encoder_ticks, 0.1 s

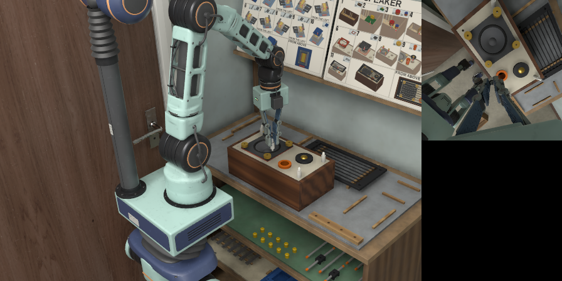R joints -1 6 2 126 -1 48 -66, 385 18 220, 0 -1 -100, 94 -34 1, 12. Torso joints 379. Base. Camera -675 -999 1090, 54 67 -51, 75 -65 -7
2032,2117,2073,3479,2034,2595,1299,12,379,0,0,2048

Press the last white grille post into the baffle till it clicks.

1982,2133,2122,3462,2032,2596,1288,0,379,0,0,2048
